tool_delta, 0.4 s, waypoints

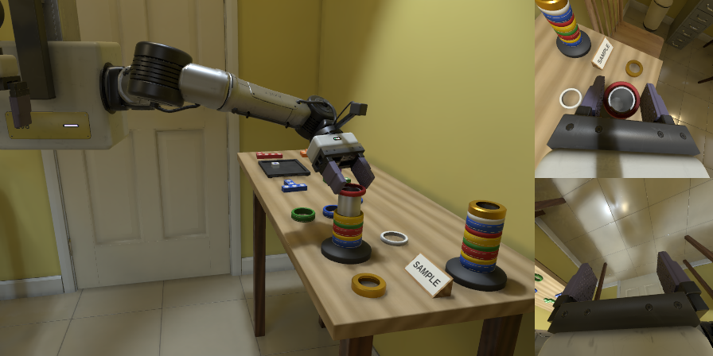R -468 120 690, 0 100 0, -100 0 -3, 94. L 163 243 738, 36 57 -74, -90 -1 -44, 56. Base. Camera 394, 0 31 95, 100 -1 0

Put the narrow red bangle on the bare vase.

R500500500 L470500522500500500495
